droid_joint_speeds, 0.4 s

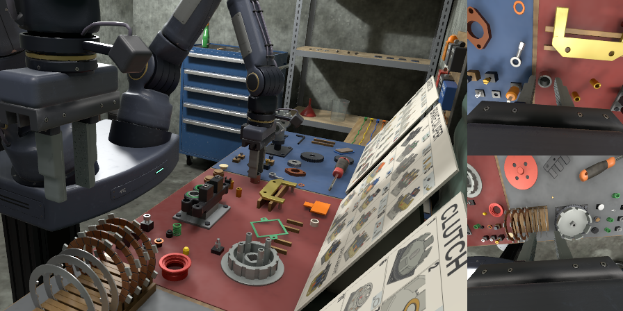R joints 14 6 -9 95 -18 72 -19, 381 -418 223, 0 0 -100, 1 -100 0, 31. L joints -12 31 -9 121 -29 33 29, 383 180 32, 0 0 -100, 0 -100 0, 33. Torso joints 530. Base. Camera 687 -714 411, -36 87 -34, 91 40 8

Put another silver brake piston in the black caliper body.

[0.00, 0.00, 0.00, 0.00, 0.00, 0.00, 0.00, 0.72, 0.00, 0.01, 0.00, -0.01, 0.00, 0.01, 0.00, 0.86, 0.000, 0.000, 0.000, 0.000]
